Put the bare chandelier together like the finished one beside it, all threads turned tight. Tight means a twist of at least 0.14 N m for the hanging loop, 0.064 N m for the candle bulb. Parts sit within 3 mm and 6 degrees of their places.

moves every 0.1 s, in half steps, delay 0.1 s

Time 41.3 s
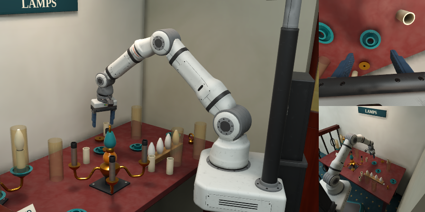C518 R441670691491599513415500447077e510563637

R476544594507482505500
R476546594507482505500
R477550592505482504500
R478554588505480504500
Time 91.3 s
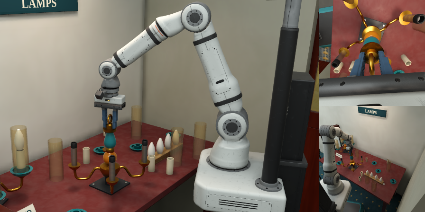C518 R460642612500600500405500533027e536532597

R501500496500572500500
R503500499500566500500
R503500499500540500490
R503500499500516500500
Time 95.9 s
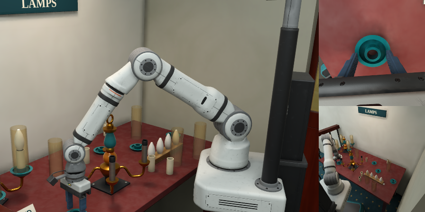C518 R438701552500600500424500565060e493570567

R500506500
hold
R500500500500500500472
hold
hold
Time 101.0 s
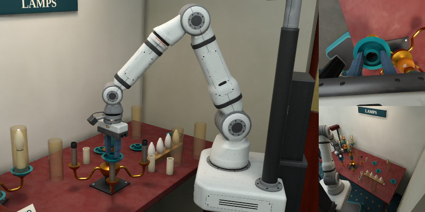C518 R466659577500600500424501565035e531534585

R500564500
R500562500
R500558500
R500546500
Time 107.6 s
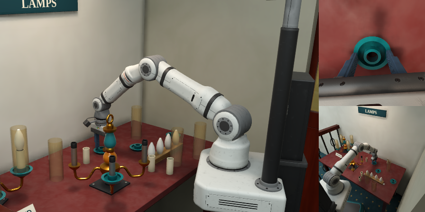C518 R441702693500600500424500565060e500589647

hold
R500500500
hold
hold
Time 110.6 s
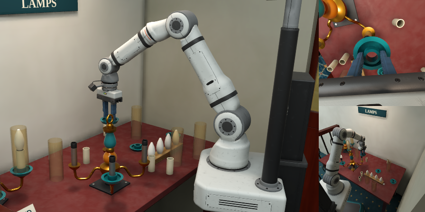C518 R454648651500600500424500565035e525540615

R499522487
R500524496
R501520498
R500512500
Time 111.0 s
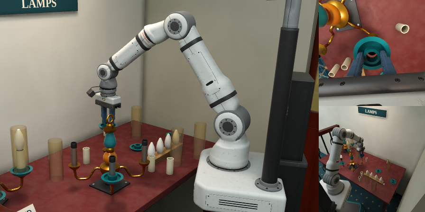C518 R454653646500600500424500565035e523541614

R500504500
hold
hold
R500522500
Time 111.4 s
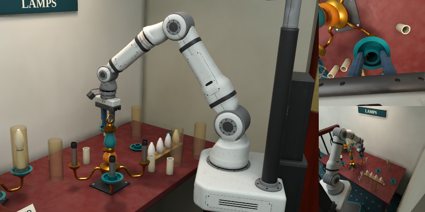C518 R454655646500600500424500565035e522542614

R500544500
R500560500
R501562498
R503564499
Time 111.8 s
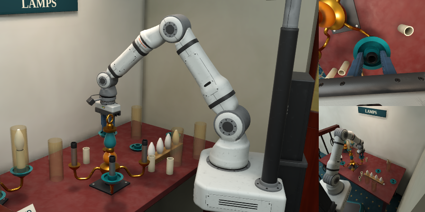C518 R454664646500600500424500565035e517546617

R502560501
R500548500
R500532500
R500516500
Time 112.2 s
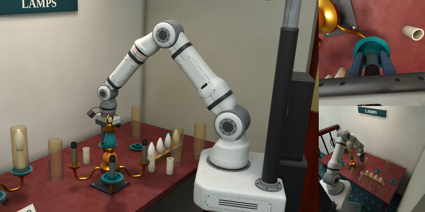C518 R454675646500600500424500565035e513550619

hold
hold
R500500500
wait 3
R500500500500500500515
hold
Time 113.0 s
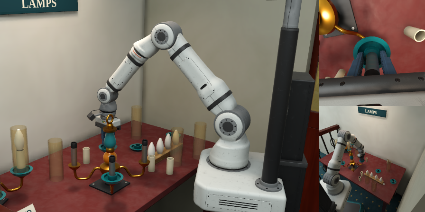C518 R454677646500600500424500565035e512551619

hold
hold
hold
hold
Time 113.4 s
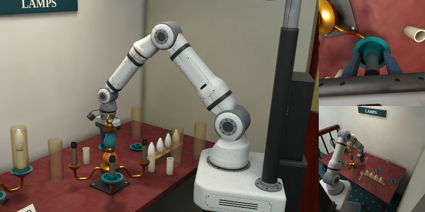C518 R454677646500600500424500565050e512551619

R502494501
R503482503
R511476517
R522480543
R536492568500500500510
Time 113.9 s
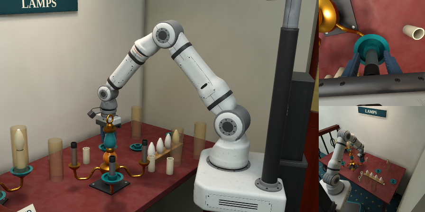C518 R454674648500600500424500565050e514550619

R544502586
R548508592
R547514594
R548518592
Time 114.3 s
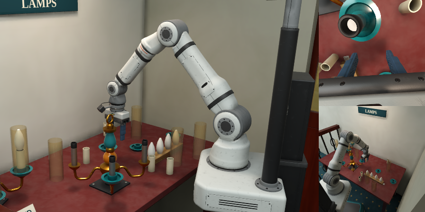C518 R463674665500600500424500565060e518550628

R548522592
R548526592
R548530592
R545536588
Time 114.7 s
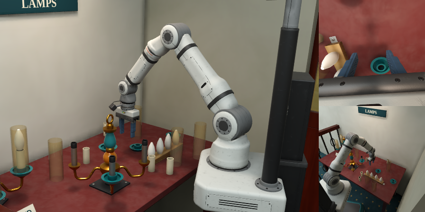C518 R473679685500600500424500565060e522555640

R542544583
R537550570
R524550548
R512540524
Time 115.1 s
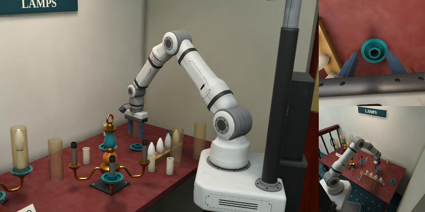C518 R482688702500600499424500565060e524564652

R505520509
hold
R500498500
hold
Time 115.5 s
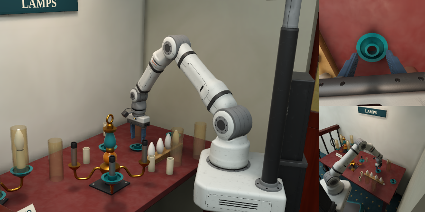C518 R484693706500600500424500565060e524568655

R500508500
R501526498
R501538498
R500540500
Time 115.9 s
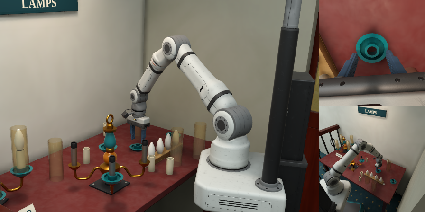C518 R484696706500600500424500565060e523569656

R500530500
hold
hold
R500498500500500500472
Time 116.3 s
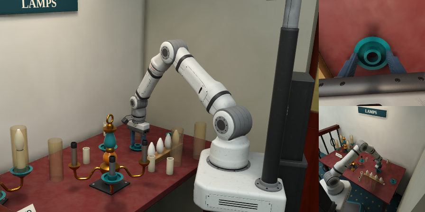C518 R484702706500600500424500565060e521573658

hold
hold
hold
hold
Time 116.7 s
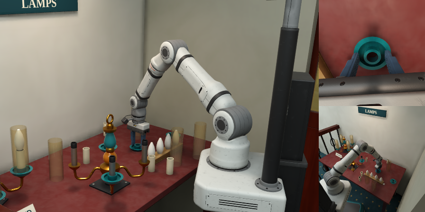C518 R484702706500600500424500565045e521573658

hold
hold
hold
R501478496500500500497
R503454488
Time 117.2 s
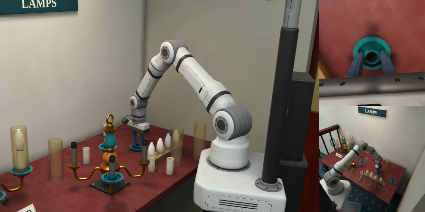C518 R484702706500600500424500565034e522572657

R505434465
R509426443
R512426432500500500506
R512430425
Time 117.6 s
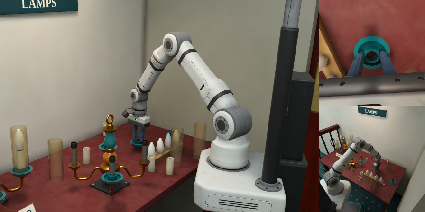C518 R485690699500600500424500565034e525562651

R512436421
R513438417
R514440415
R514442415
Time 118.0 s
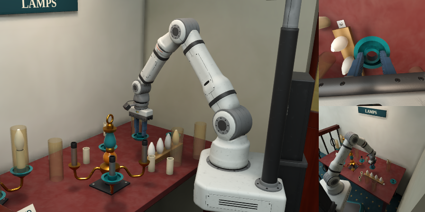C518 R487676682500600501424500565034e530547637

R514444415
R512444415
R512446415
R513448413
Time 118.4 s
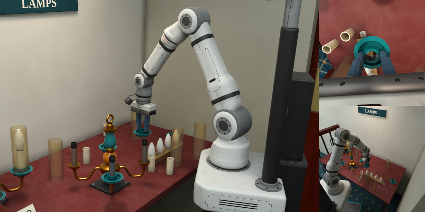C518 R491663664500600500424500565034e538536622

R515450412
R515450412
R514454411
R512460415
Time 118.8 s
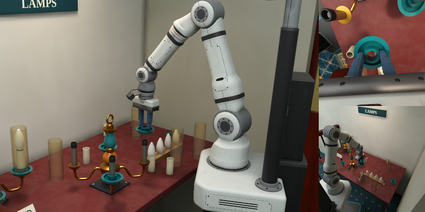C518 R494653645500600500424500565034e549529607

R510476431
R506490451
R503498475
hold
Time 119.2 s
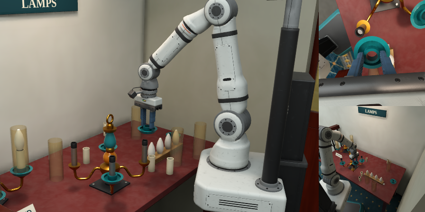C518 R496647629500600500424500565034e558525598

hold
hold
R494500483
R490502464
